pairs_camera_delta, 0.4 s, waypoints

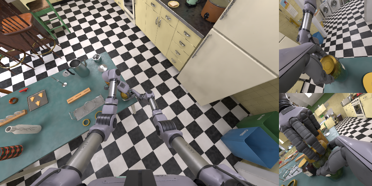R -125 26 860, -92 34 19, -25 -90 36, 69, tips 15 6 126, 24 91 128, 5 90 125, -11 40 61, -27 37 55. L -129 6 813, -1 37 93, -90 -41 15, 65, tips 15 -6 124, 24 -87 125, 5 -86 125, -12 -43 56, -28 -40 51. Base. Camera 888, 0 -37 -93

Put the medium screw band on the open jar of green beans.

R: position x=+1 y=+0 z=+0 rotation rx=+0.0 ry=-0.1 rz=-0.1 grip=-15 thumb thumb_x=+3 thumb_y=+42 thumb_z=-7 index index_x=-1 index_y=-15 index_z=+1 middle middle_x=+0 middle_y=-25 middle_z=-5 ring ring_x=+0 ring_y=+1 ring_z=-4 little little_x=+0 little_y=+1 little_z=-2 | L: position x=+2 y=+2 z=-1 rotation rx=-0.7 ry=+14.4 rz=+36.2 grip=-15 thumb thumb_x=+5 thumb_y=-49 thumb_z=-13 index index_x=-2 index_y=+27 index_z=-4 middle middle_x=+0 middle_y=+23 middle_z=-6 ring ring_x=+0 ring_y=+0 ring_z=+0 little little_x=+0 little_y=+0 little_z=+0 | base forward=+0 left=+0 turn_left=+0.0
